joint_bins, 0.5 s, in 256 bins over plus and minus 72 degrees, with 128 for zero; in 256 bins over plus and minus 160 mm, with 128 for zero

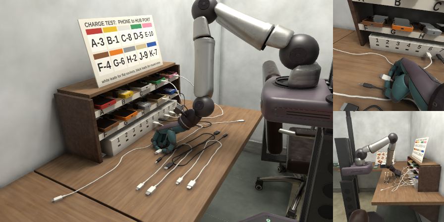R joints 3 66 30 119 17 -51 8, 482 216 -4, 14 48 -87, 96 -28 0, 6, tips 18 31 106, 18 60 107, 7 44 74, -10 40 66, -21 39 60. Torso joints 743. Base. Camera 111 922 479, 40 -84 -37, -91 -41 -5

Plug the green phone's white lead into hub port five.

128 128 128 128 128 128 128 0 128 135 125 129 122 125 128 128 124 128 128 125 129 129 124 128 128 128 128
